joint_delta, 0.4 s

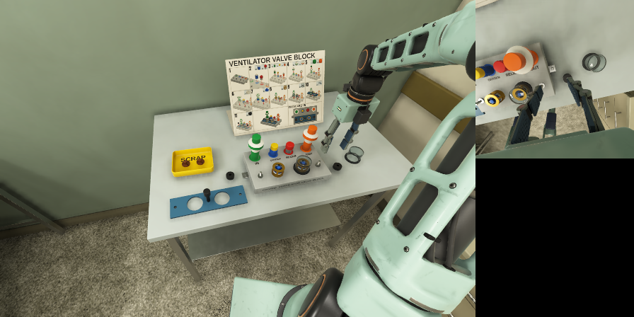R joints 34 31 29 93 -17 60 -21, 531 -119 116, -1 0 -100, 35 -94 -1, 62. Torso joints 327. Base. Camera -3 145 611, 65 8 -75, 13 -99 0

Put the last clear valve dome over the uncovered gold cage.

R521603469342480550421500 B500500500
